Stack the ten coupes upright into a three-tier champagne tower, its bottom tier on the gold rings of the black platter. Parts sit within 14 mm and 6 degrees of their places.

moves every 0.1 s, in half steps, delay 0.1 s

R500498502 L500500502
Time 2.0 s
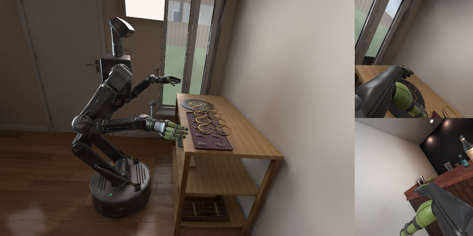C525 R517592415599512494499460408096t515488623i521606624m504606625r487607622l472604602e396609438 L510588623588528462456523413096t515512623i521394624m504394625r487393622l472396602e398629615

B499500496
B497502486
B495504472
B492505458
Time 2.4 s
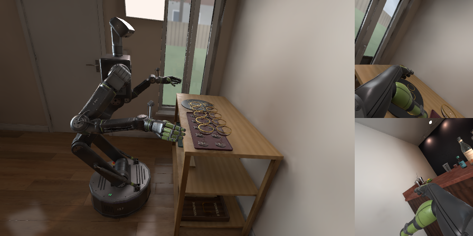C525 R515592414599512492498460408096t515488623i521606624m504606625r487607622l472604602e394609439 L512588621588528461454523414096t515512623i521394624m504394625r487393622l472396602e399629615

B490506446
B489508437
B488509431
B486509427
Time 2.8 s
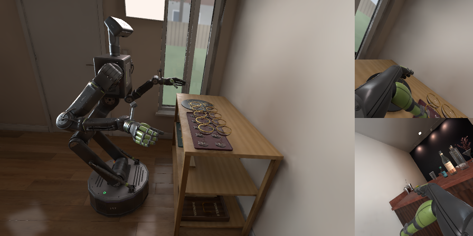C525 R486592398596512475481460410096t515488623i521606624m504606625r487607622l472604602e375609443 L520588603579528446440523424096t515512623i521394624m504394625r487393622l472396602e406629617

B486509425
B487509427
B488509431
B489508438
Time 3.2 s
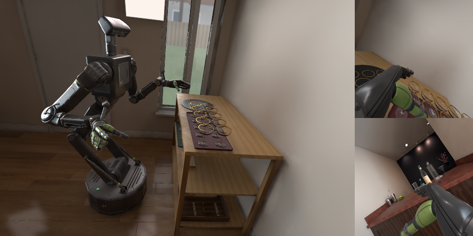C525 R447592387588512454462460416096t515488623i521606624m504606625r487607622l472604602e349609455 L525588579566528430425523439096t515512623i521394624m504394625r487393622l472396602e418629618

B490506448
B492505460
B495503473
B498502486
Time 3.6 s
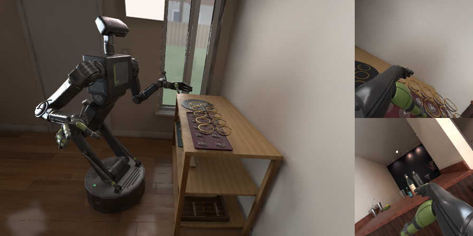C525 R420592384581512442450460423096t515488623i521606624m504606625r487607622l472604602e332609467 L526588563555528421416523450096t515512623i521394624m504394625r487393622l472396602e426629616

hold
hold
hold
hold
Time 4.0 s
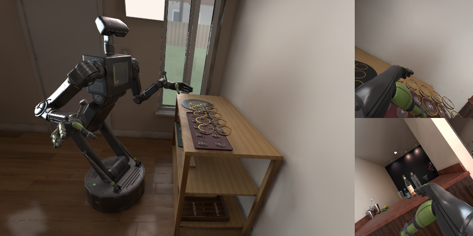C525 R419592384580512441449460423096t515488623i521606624m504606625r487607622l472604602e330609469 L526588561554528420416523452096t515512623i521394624m504394625r487393622l472396602e428629616

L504506510500498502500
L511512522502496506500
L517520531507492514500
L524526539509486520500
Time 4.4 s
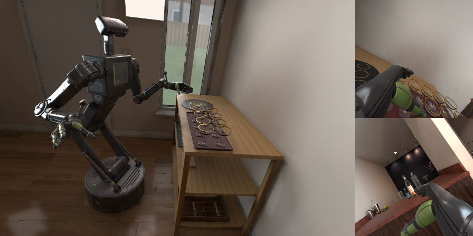C525 R418592384580512441449460423096t515488623i521606624m504606625r487607622l472604602e330609469 L527590564554531422416521450096t515512623i521394624m504394625r487393622l472396602e428629617

L524528543509482524500
L524528545509482528500
L524528545511482528500
L526530545513482527500
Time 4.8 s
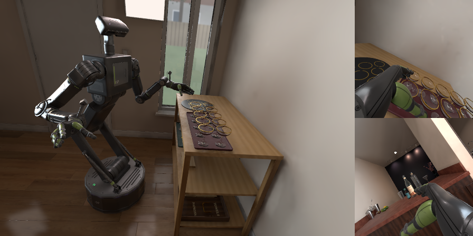C525 R418592384580512441449460423096t515488623i521606624m504606625r487607622l472604602e330609469 L532596572557544430419512442096t515512623i521394624m504394625r487393622l472396602e432628617

L528530545511482526500
L528530543509484524500e534488508
L522526535507488518500
L517518523504492510500
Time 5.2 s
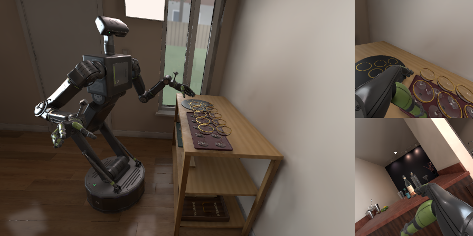C525 R418592384580512441449460423096t515488623i521606624m504606625r487607622l472604602e330609469 L538604583554561442427501432096t515512623i521394624m504394625r487393622l472396602e440626618

L509508512502496504500
L502502504
hold
hold
L508504494
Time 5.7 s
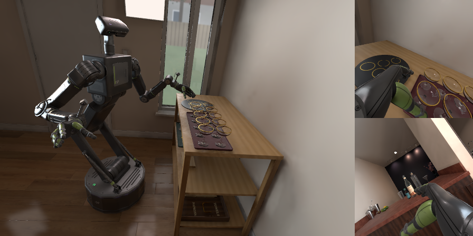C525 R418592384580512441449460423096t515488623i521606624m504606625r487607622l472604602e330609469 L539606586554563445429500430096t515512623i521394624m504394625r487393622l472396602e442625619

L515510487
L525520477
L533530469
L535536466
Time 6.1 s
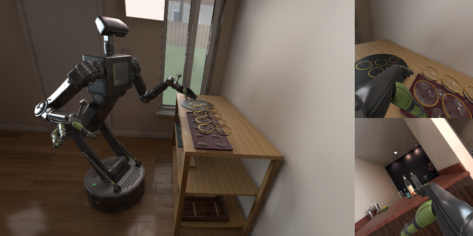C525 R418592384580512441449460424096t515488623i521606624m504606625r487607622l472604602e330609469 L543609582554563444428500430096t515512623i521394624m504394625r487393622l472396602e443625616

L533536469
L527530473
L521524479
L515518485
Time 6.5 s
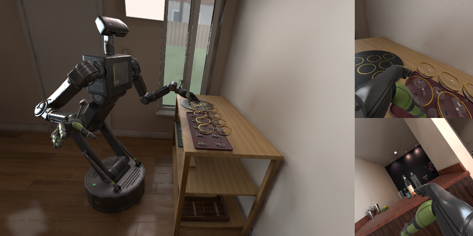C525 R419592384580512441449460423096t515488623i521606624m504606625r487607622l472604602e330609469 L549616575554563444428500430096t515512623i521394624m504394625r487393622l472396602e445626610

L512512491t500496501i500505501m500505500r500505500l500503502
L506506494
L504502498i500507501m500505500r500505500l500503502
L502500500t500493500i500501500m500505500r500505500l500504502
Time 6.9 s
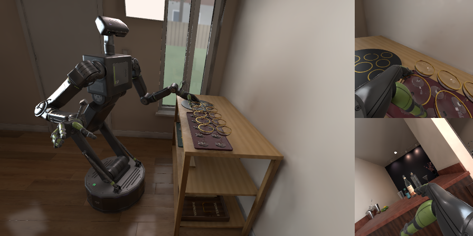C525 R419592384580512441449460423096t515488623i521606624m504606625r487607622l472604602e330609469 L551619573554563445428500430095t515509624i521399625m504398625r488398622l472398604e446626608

Lt500498500m500505500r500505500
Lm500505500r500505500l500503502
Lm500505500r500505500
Lm500505500r500505500l500502501
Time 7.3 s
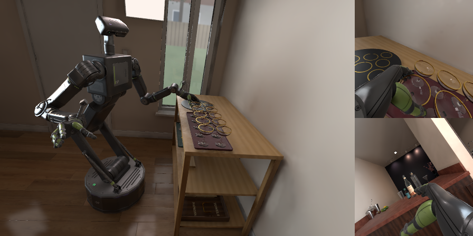C525 R418592384580512441449460423096t515488623i521606624m504606625r487607622l472604602e330609469 L552619573554563445428500430090t515506624i521399625m504403625r488403622l472402605e446626608

Lm500505500r500505500l501505502
Lm500505500r500505500l500505502
Lm500505500r500505500
Lt500497501i500502501m500501500r500501500
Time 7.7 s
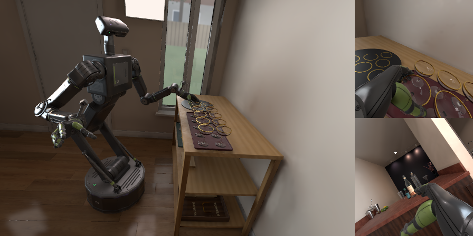C525 R418592384580512441449460423096t515488623i521606624m504606625r487607622l472604602e330609469 L552619573554563445428500430088t515507624i521399625m504409625r488410622l473409609e446626608

Lt500487502i500506501m500502500
Lt500477502i500511502m500504500l500498499
Lt500471501i499514502m500507499
Lt500474501m500508499
Li499514502m500510499
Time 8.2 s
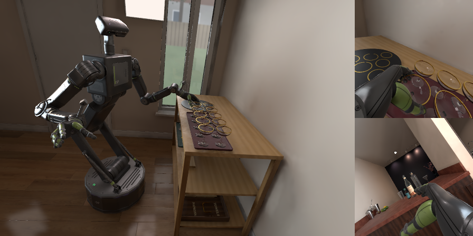C525 R418592384580512441449460423096t515488623i521606624m504606625r487607622l472604602e330609469 L552619573554563444428500430082t515502625i521402626m504408625r488410622l473411609e446626608

Ll499497499
L500500502t501476501
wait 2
L498490504e504496510
L496480506
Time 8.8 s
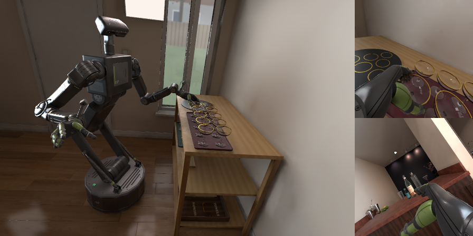C525 R418592384580512441449460423096t515488623i521606624m504606625r487607622l472604602e330609469 L551619573554563445428500430081t515502625i521402626m503409625r488410622l473411609e446626608

L492466510
L491458520500498500500
L496458540500496500500
L503464562500492500500
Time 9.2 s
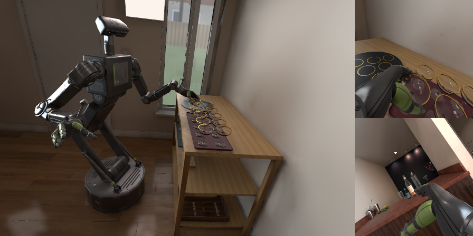C525 R419592384580512441449460423096t515488623i521606624m504606625r487607622l472604602e330609469 L550612576555563445429500429081t515502625i521402626m503409625r488410622l473410609e447625610

L512472582500488500500
L520478593500484500500e510484536
L528484597500482500500e514482535
L534490595500480500500
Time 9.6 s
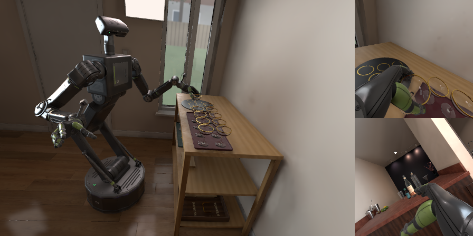C525 R419592384580512441449460423096t515488623i521606624m504606625r487607622l472604602e330609469 L553606594560563451436500423081t515502625i521402626m503409625r488410622l473410609e450623616

L538494592500480500500
L542494590502478500500
L548498588502478500500
L552500586500478498500e533476511
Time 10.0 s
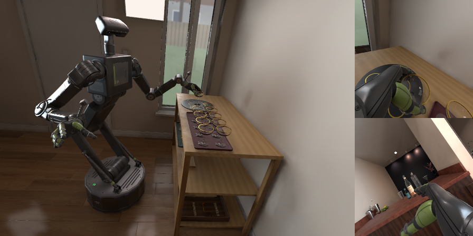C525 R419592384580512441449460424096t515488623i521606624m504606625r487607622l472604602e330609469 L561606612565564459447500415081t515502625i521402626m503409625r488410622l473410609e454619621

L556504582500478500500e537472510
L558504579500478500500
L561506575500480500500
L563510573500482500500
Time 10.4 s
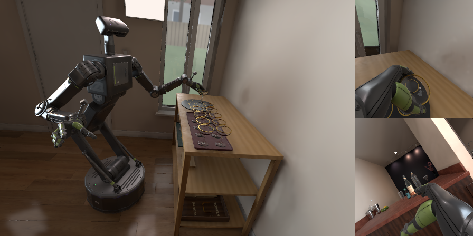C525 R419592384580512441449460424096t515488623i521606624m504606625r487607622l472604602e330609469 L575607633572563471463500407081t515502625i521402626m503409625r488410622l473410609e462613622

L563514565502486500500
L556514554502488500500
L540510536
L525506519500496498500
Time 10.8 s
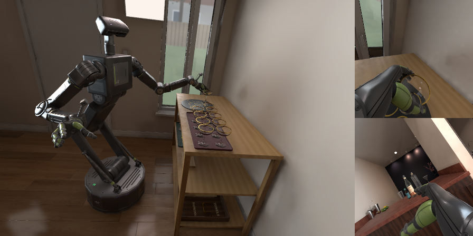C525 R419592384580512441449460424096t515488623i521606624m504606625r487607622l472604602e330609469 L588610646574564478472500404081t515502625i521402626m503409625r488410622l473410609e472604621

L510502508
hold
hold
hold
hold
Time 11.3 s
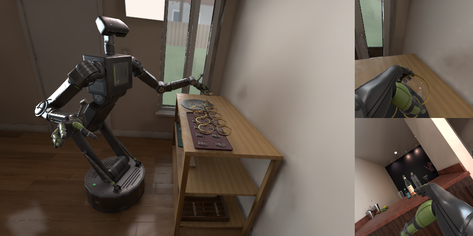C525 R419592384580512441449460424096t515488623i521606624m504606625r487607622l472604602e330609469 L590611648575563479473500404081t515502625i521402626m503409625r488410622l473410609e475601621

L498496498
L498494496
hold
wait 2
L504500498
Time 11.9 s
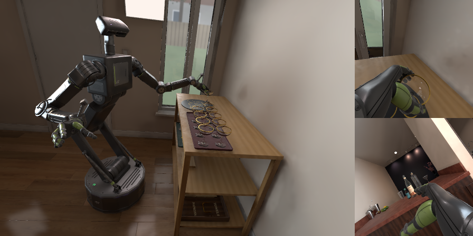C525 R419592384580512441449460424096t515488623i521606624m504606625r487607622l472604602e330609469 L590611648575563479473500404081t515502625i521402626m503409625r488410622l473410609e475602621

L510504496t501477501i499514502m502510500
L516512491
L520518491
L518518493498498500500
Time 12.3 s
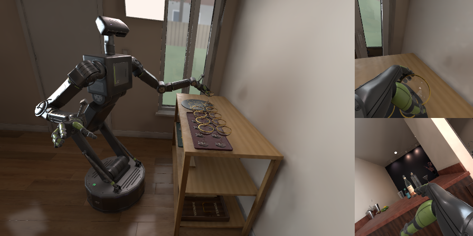C525 R419592384580512441449460424096t515488623i521606624m504606625r487607622l472604602e330609469 L593613646574563479472500404081t515502625i521402626m504409626r488410622l473410609e476600619

L508516496
L502512498
L498508500t500483501i499511501m501508499l500499500
L498504500t500494501i500504501m500503500
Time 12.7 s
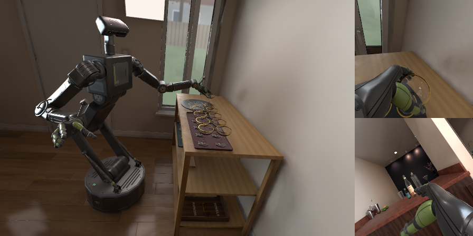C525 R419592384580512441449460424096t515488623i521606624m504606625r487607622l472604602e330609469 L595617646575563479473499404081t515502625i521402626m504409626r488410622l473410609e478599618

Lt500501500i500499500m500499500r500499500
Lt500503500i500497500m500496500r500496500l500497499
Lt500504500i500495499m500494500r500494500l500496498
Lt500508499i499494499m500486500r500488500l500488494
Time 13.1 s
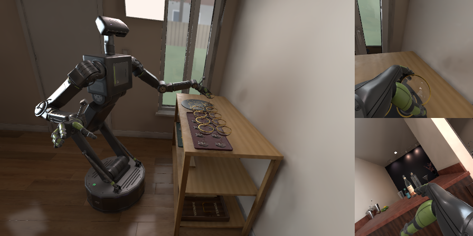C525 R419592384580512441449460424096t515488623i521606624m504606625r487607622l472604602e330609469 L595617646575563479473500404086t515505624i522400625m504407626r488409622l472409608e478599617

Lt500508498l500489495
Lt500506498m500492499r500493500
Lt500502499r500494500l499494497
L498496500t500499500r500496500
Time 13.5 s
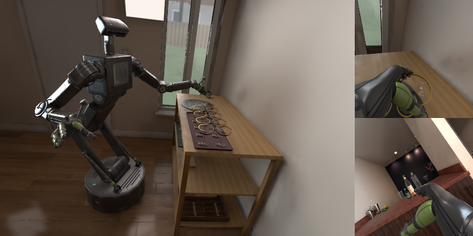C525 R419592384580512441449460424096t515488623i521606624m504606625r487607622l472604602e330609469 L595618646575563479473499404096t515514622i521394624m504394626r487397622l472397603e478599617

L490490502
L476480507
L458464512500502500500e469522527
L443450513500504500500e460526536
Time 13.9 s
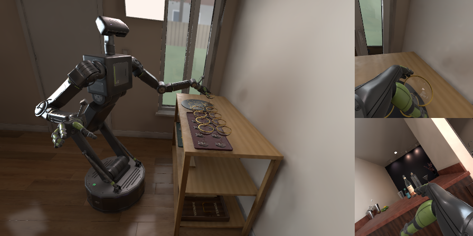C525 R419592384580512441449460424096t515488623i521606624m504606625r487607622l472604602e330609469 L592615647575563479473499404096t515512623i521394624m504394625r487393622l472396602e476601618

L436444497500508500500e455528534
L435448473500512500500
L441458443500518500500
L450468418500524500500
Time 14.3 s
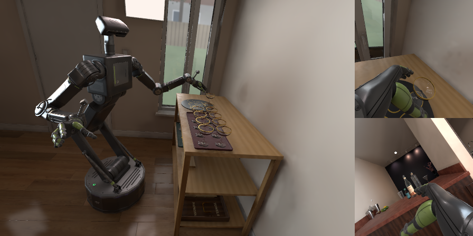C525 R419592384580512441449460424096t515488623i521606624m504606625r487607622l472604602e330609469 L580606645574563475469499405096t515512623i521394624m504394625r487393622l472396602e467607625

L462480402500526500500
L471490395500528500500e480520493
L477498393500530500500
L481502395500530500500
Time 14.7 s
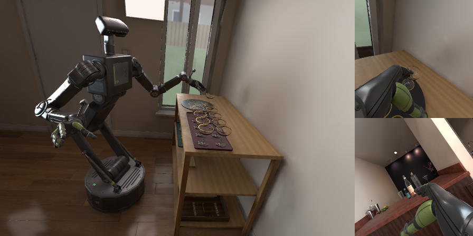C525 R419592384580512441449460424096t515488623i521606624m504606625r487607622l472604602e330609469 L570601623567563461450500413096t515512623i521394624m504394625r487393622l472396602e462612624

L485508395500528500500
L489512394500526500500
L494514400500522500500
L498514412500518500500e503506478
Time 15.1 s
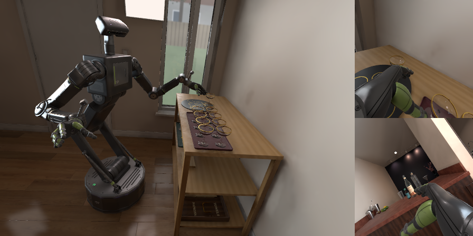C525 R419592384580512441449460424096t515488623i521606624m504606625r487607622l472604602e330609469 L567603599558563449434500425096t515512623i521394624m504394625r487393622l472396602e460616619

L499512436500512500500
L498508464500506500500
L499502484
hold
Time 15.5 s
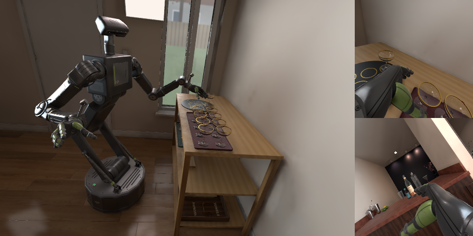C525 R419592384580512441449460423096t515488623i521606624m504606625r487607622l472604602e330609469 L566606587554563445428500430096t515512623i521394624m504394625r487393622l472396602e461617615

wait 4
L500500502
L500500504
hold
hold
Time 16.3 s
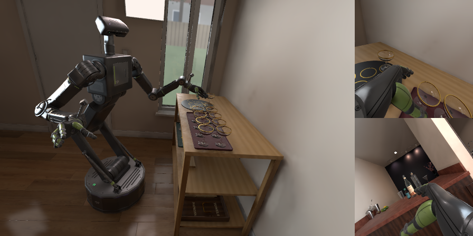C525 R419592384580512441449460423096t515488623i521606624m504606625r487607622l472604602e330609469 L567606587554563445428500430096t515512623i521394624m504394625r487393622l472396602e461617615

L500500500
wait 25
L506502494
L511510485
L523522475
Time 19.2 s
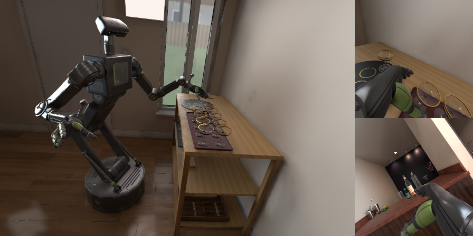C525 R419592384580512441449460424096t515488623i521606624m504606625r487607622l472604602e330609469 L568606586554563445428500430096t515512623i521394624m504394625r487393622l472396602e461617614

L532532465
L534538462
L533536467
L527532473
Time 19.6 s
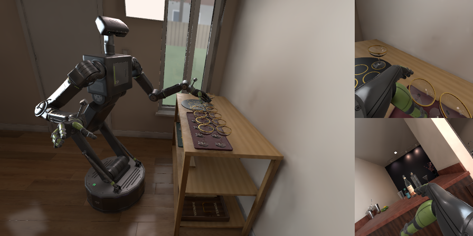C525 R419592384580512441449460423096t515488623i521606624m504606625r487607622l472604602e330609469 L574614579554563445428500430096t515512623i521394624m504394625r487393622l472396602e463617608

L523524477
L515518485
L510512490t500489502i500508501m500505500r500505500l500503502
L506506494i500509501
